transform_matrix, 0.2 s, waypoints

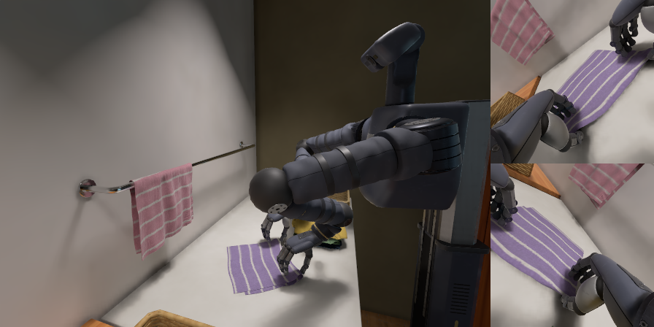R 414 -98 31, 12 4 -99, 90 41 13, 37, tips 15 21 124, 21 73 125, 4 73 126, -13 73 121, -28 75 110. L 337 90 32, 11 5 -99, -98 -13 -12, 37, tips 15 -21 124, 21 -73 126, 4 -73 125, -13 -73 122, -27 -75 109. Base. Camera 322 804 492, 22 -96 -18, -98 -22 -3
right matrix: -0.417 0.901 0.118 0.414 0.909 0.415 0.045 -0.098 -0.009 0.126 -0.992 0.031; gripper: 0.037; thumb: 0.015 0.021 0.124; index: 0.021 0.073 0.125; middle: 0.004 0.073 0.126; ring: -0.013 0.073 0.121; little: -0.028 0.075 0.110
left matrix: 0.138 -0.984 0.114 0.337 -0.990 -0.133 0.050 0.090 -0.035 -0.119 -0.992 0.032; gripper: 0.037; thumb: 0.015 -0.021 0.124; index: 0.021 -0.073 0.126; middle: 0.004 -0.073 0.125; ring: -0.013 -0.073 0.122; little: -0.027 -0.075 0.109
base: 0.000 0.000 0.000

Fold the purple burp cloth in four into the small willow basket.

right matrix: -0.390 0.919 0.066 0.410 0.921 0.389 0.027 -0.100 -0.001 0.071 -0.997 0.057; gripper: 0.038; middle: 0.004 0.073 0.125; ring: -0.013 0.074 0.121; little: -0.028 0.076 0.109
left matrix: 0.100 -0.993 0.063 0.333 -0.995 -0.099 0.026 0.088 -0.019 -0.066 -0.998 0.057; gripper: 0.038
